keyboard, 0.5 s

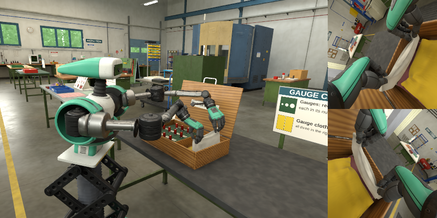R 195 446 1057, 8 99 -8, 93 -10 -35, 0, tips 15 33 124, 23 48 125, 3 49 127, -13 47 122, -27 48 110. L 324 417 1157, 24 97 3, -21 2 98, 0, tips 15 -37 126, 23 -51 126, 4 -49 127, -13 -47 122, -28 -49 110. Base. Camera 573, 1 25 97, 100 -3 0

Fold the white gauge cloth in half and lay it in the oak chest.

R> a12 f15 w14 x1 L> a16 f21 w19
